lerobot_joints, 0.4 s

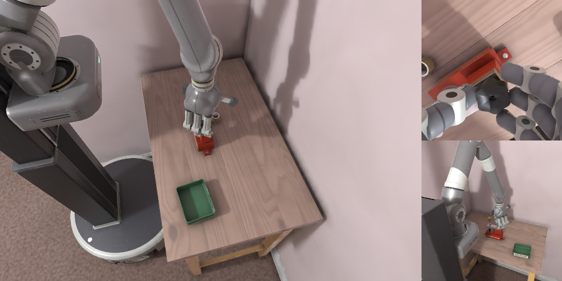R joints 2 30 -13 130 11 25 90, 445 -99 140, 0 0 -100, -60 -80 0, 34, tips 0 -28 175, 30 17 176, 0 29 178, -30 17 176. Torso joints 866. Camera 341 -594 798, 14 54 -83, 97 -25 0
{"j1.pos": 2.3, "j2.pos": 29.7, "j3.pos": -13.2, "j4.pos": 130.3, "j5.pos": 11.0, "j6.pos": 25.0, "j7.pos": 90.4, "grip.pos": 22, "thumb_x.pos": 0.0, "thumb_y.pos": -28.5, "thumb_z.pos": 175.5, "index_x.pos": 30.3, "index_y.pos": 17.1, "index_z.pos": 175.9, "middle_x.pos": 0.0, "middle_y.pos": 29.1, "middle_z.pos": 178.5, "ring_x.pos": -30.3, "ring_y.pos": 17.1, "ring_z.pos": 175.6, "t1.pos": 866.2}

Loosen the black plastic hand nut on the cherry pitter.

{"j1.pos": -2.6, "j2.pos": 30.4, "j3.pos": -19.0, "j4.pos": 130.3, "j5.pos": 19.0, "j6.pos": 26.5, "j7.pos": 105.1, "grip.pos": 29, "thumb_x.pos": 0.0, "thumb_y.pos": -33.3, "thumb_z.pos": 175.5, "index_x.pos": 30.3, "index_y.pos": 21.1, "index_z.pos": 175.8, "middle_x.pos": 0.0, "middle_y.pos": 35.0, "middle_z.pos": 178.5, "ring_x.pos": -30.3, "ring_y.pos": 21.4, "ring_z.pos": 175.5, "t1.pos": 866.2}
